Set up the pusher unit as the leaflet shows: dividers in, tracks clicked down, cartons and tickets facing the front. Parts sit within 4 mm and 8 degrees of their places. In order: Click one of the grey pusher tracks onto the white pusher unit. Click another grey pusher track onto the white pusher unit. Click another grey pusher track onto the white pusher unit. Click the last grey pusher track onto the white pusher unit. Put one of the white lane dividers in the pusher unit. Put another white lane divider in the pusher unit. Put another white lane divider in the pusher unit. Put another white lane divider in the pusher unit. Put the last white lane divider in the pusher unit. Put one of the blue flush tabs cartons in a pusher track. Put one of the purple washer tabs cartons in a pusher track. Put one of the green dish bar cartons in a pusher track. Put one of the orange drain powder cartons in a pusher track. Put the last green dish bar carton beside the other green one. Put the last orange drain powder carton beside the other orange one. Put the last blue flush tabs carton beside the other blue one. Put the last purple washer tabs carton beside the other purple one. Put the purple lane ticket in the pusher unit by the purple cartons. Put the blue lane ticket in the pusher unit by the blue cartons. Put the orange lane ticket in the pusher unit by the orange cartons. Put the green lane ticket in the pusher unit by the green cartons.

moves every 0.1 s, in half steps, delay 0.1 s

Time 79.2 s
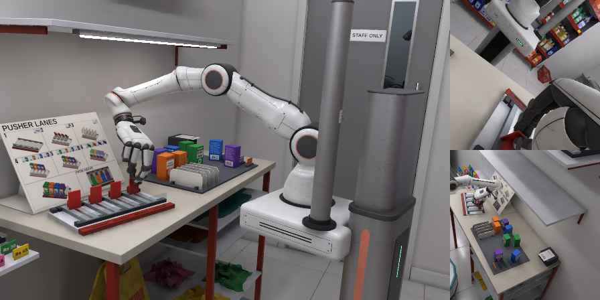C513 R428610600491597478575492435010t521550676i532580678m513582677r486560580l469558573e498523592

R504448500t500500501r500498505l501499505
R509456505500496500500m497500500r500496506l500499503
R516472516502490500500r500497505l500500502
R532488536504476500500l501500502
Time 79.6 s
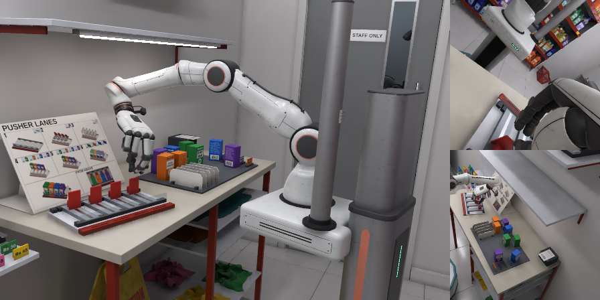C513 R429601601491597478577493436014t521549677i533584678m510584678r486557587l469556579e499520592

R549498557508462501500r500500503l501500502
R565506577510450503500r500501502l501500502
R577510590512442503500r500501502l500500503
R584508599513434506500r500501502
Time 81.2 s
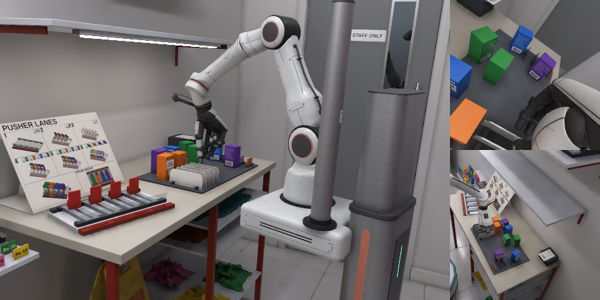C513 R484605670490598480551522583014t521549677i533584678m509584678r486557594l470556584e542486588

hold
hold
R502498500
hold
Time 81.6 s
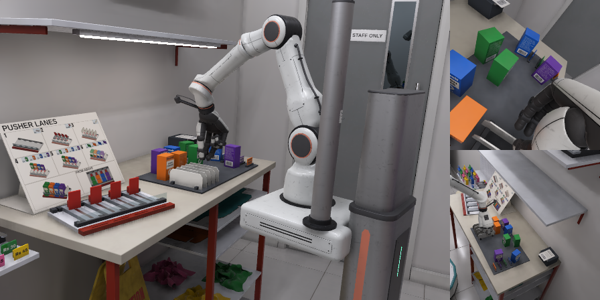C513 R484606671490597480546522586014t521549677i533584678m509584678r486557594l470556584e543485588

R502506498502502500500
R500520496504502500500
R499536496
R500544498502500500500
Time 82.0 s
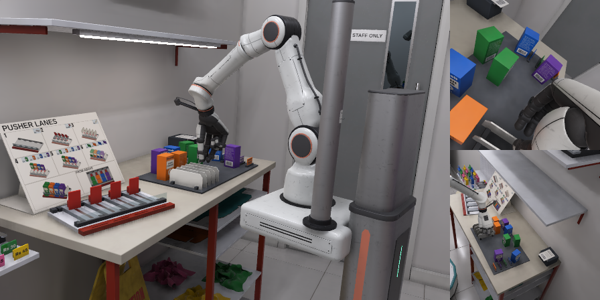C513 R484609671490598482547521586014t521549677i533584678m509584678r486557594l470556584e542486588

R502540500
R502530498
R502516498
hold
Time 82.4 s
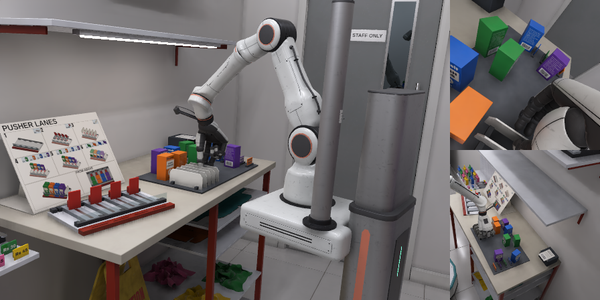C513 R484617671490598482546520586014t521549677i533584678m509584678r486557594l470556584e539488591

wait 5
R500498498
hold
R502498498
hold
Rt500503500i501497500m500498500
Rt500505500i501495500m500496500
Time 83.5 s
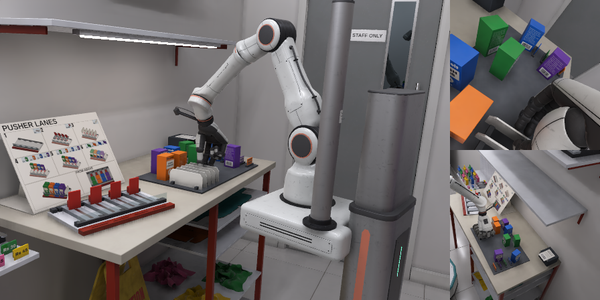C513 R484617671490598483546520586014t521549677i533584678m509584678r486557594l470556584e539488591

Ri500494500m500496500
Rt500505500i500494500m500495500
Rt500505500i500494500m500495500
Rm500495500
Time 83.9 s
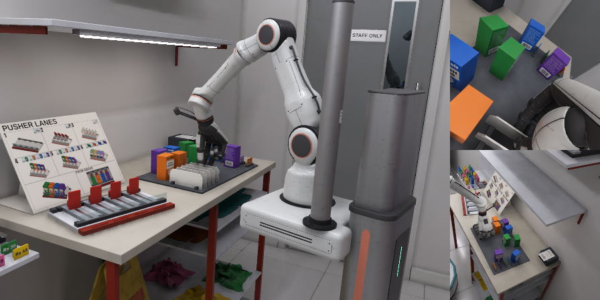C513 R484617671490598483546520586004t521554677i534578678m509580678r486557594l470556584e539488591

Rt500500499i499499499m500495500
Rt501508497i498495498m499498499r500500499l500500499
Rt502515495i498492497m499496497r500500496l500500496
Rt502522493i498490497m499494496l501500496
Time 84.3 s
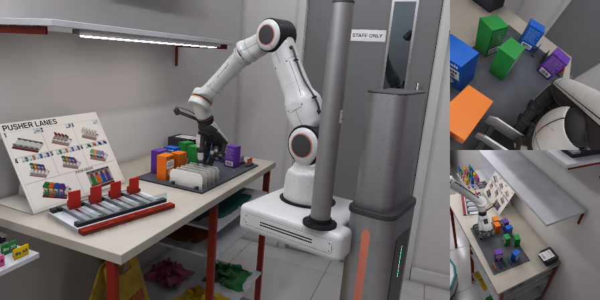C513 R484617671490598483547520586001t521554677i534576678m509576678r486557594l470556584e539488591

R502496498t502520493i498490496r500500496l501501496
R500486498m499493496r500500496l501501496
R500472498i497489496r500500496
R500456498r500501496l500501497
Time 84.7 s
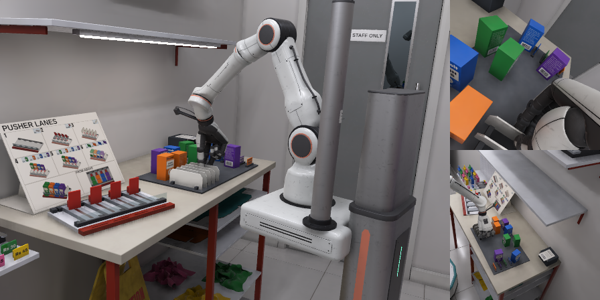C513 R484616671490598483547520586000t521557676i534576678m509576677r486557589l470557579e539488591

R502444498r499501496l500501497
R502426500
R502416500t502517494m500492496r499501496l500501497
R500414500
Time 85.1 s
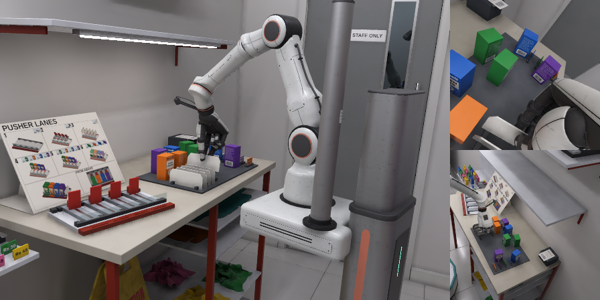C513 R484605671490598483547520586000t521557676i533575679m508577677r486558584l470558575e543485587

R499422496
R490436483r500502498l500501498
R476446465500502498500
R456454434504506499500
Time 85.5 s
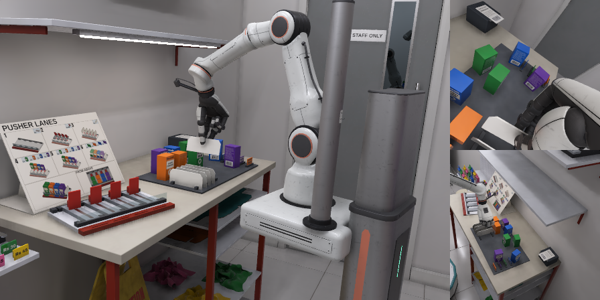C513 R482587668490598483547520586000t521557676i533575679m509577677r486559580l469559573e548482581

R439460408506508499500r500502499
R429476392508510499500
R425494388508514499500
R429520390508514497500
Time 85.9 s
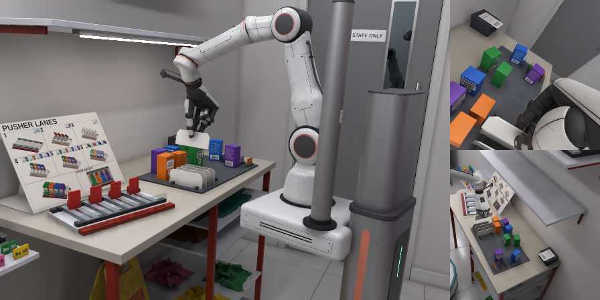C513 R471580652489599489552515584000t521557676i533575679m509577677r486561579l469560572e547481575

R429540392508514497500
R430554397508512499500
R432560399506510499500
R434564401504510499500
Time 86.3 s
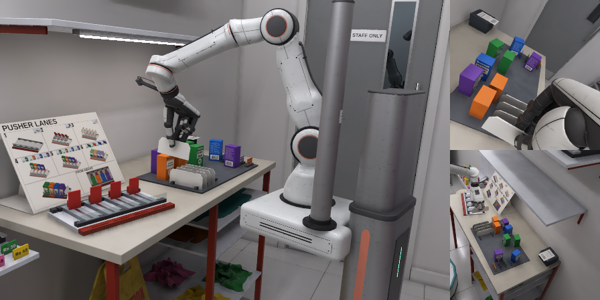C513 R454588626491600500562506579000t521557676i533575679m509577677r486561579l469560572e533485570

R435564403504508499500
R444564414502506500500
R454560430
R471550456
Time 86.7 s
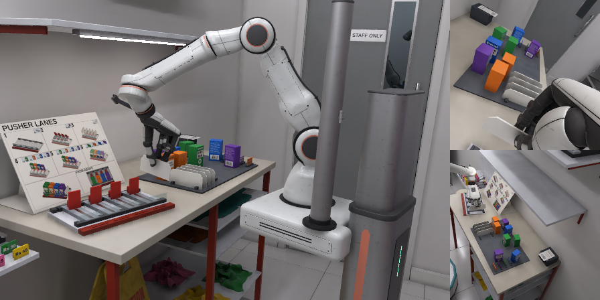C513 R441602607492600504566502575000t521557676i533575679m509577677r486561579l469560572e518493566

R487534478498500502500
R497518492
hold
hold
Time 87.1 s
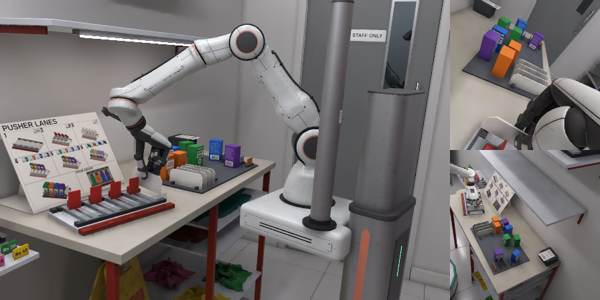C513 R438608602492600504566502575000t521557676i533575679m509577677r486561579l469560572e515495565

hold
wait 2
R502498502
R504498502
R504498502
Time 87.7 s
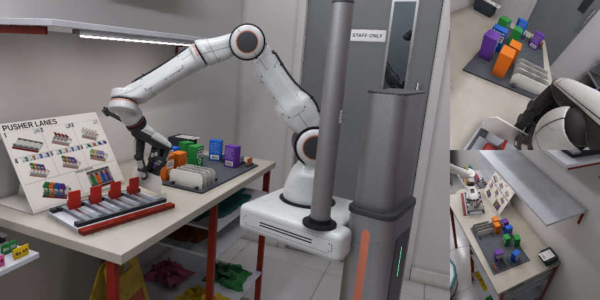C513 R438608603492600503566503575000t521557676i533575679m509577677r486561579l469560572e516495565

hold
hold
R502498498508506497500
R500500496517512494500
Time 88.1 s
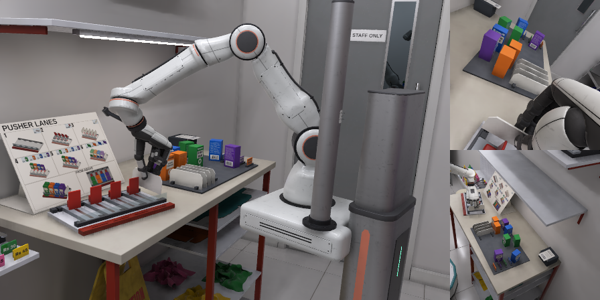C513 R438608603492600504567502574000t521557676i533575679m509577677r486561579l469560572e516495565

R500510496
R502518498504504499500t501516494m499491496
R506516501
R504510499
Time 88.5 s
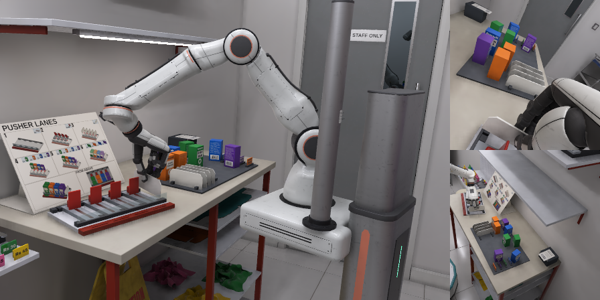C513 R438611603495599511571495571000t521557676i533575679m509577677r486561579l469560572e511498564

R505504495500502500500
R505502493500504500500
R506506497
R506510501500498500500
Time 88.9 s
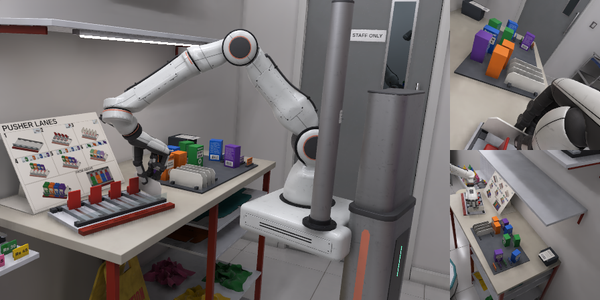C513 R438612602495599512572495569000t520557676i533575678m508577678r486561579l469560572e510499564

R504508500
R502504498500498500500
R502502496500494500500
R502500496498492500500
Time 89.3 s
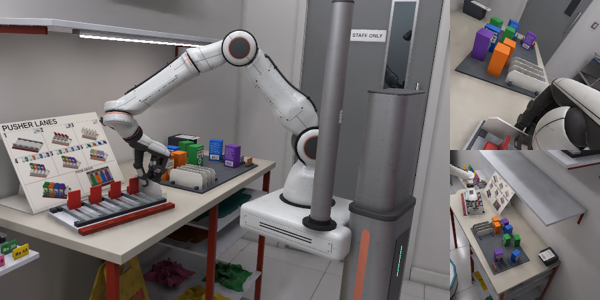C513 R439614601495599512570495571000t520557676i533575678m508576677r486561579l469560572e510499563

R505500495
R508500497498502500500
R506502501498504498500
R504502502497504496500
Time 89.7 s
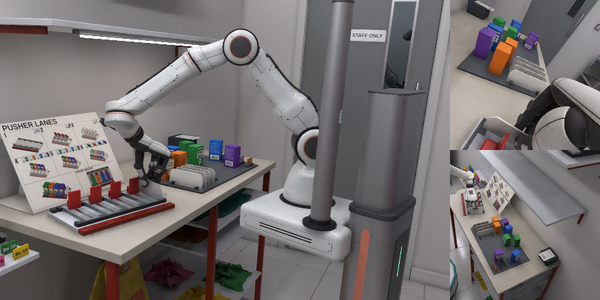C513 R439614601496599510569495572000t521557676i533575678m508576677r486561579l469560572e511498563

R500504504493502493500
R499504506493502493500
R500502504495500495500
hold
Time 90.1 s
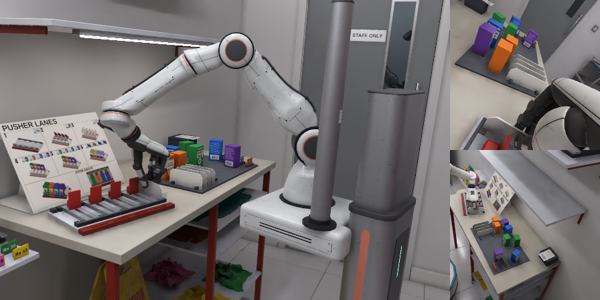C513 R439615602501600506570495571000t521557676i533575678m508576677r486561579l469560572e508501565

hold
hold
R502500500t500508497i499495498m500496498
Rt501500500i500499500m500499500
Rt500499500i500501500m500501500
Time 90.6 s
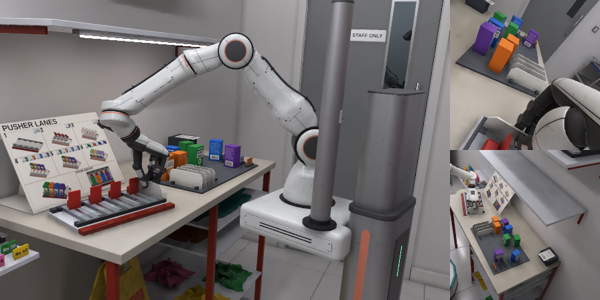C513 R439615602501600506570495571000t520556676i533575678m508576677r486561579l469560572e508501565

R504496500t500499500i500502500m500502500
R504496500t500499500i500503500m500503500
R502492500t500498500i500503500m500503500
R502484500t500494500i500507500m500505500r500498505l501498505
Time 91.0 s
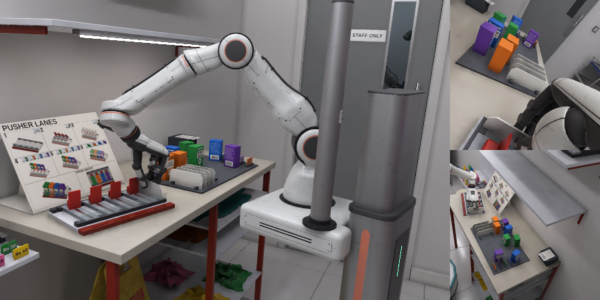C513 R439615602501600506570495571003t521554676i534577679m508579678r486561579l469560572e508501565

R502472500t500496500l500498504
R504456500t501497500r500497510l501497508
R504444500r500499506l500499505
R507442507r500500505l501500505
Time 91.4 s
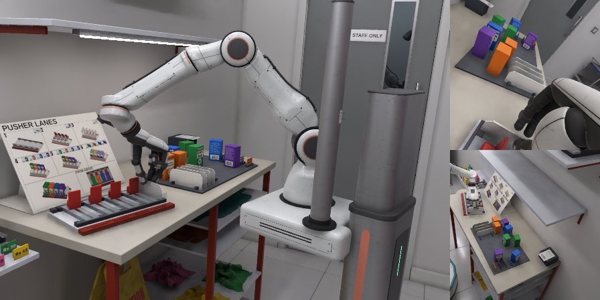C513 R439610602501600506570495571013t521550676i534584679m508583678r486559585l469557577e510499565

R514448516r500500503l500500502
R537454545498496502500r500500503l500500502
R559464576493492505500l500500502
R580474603491486507500r500499502l501500502
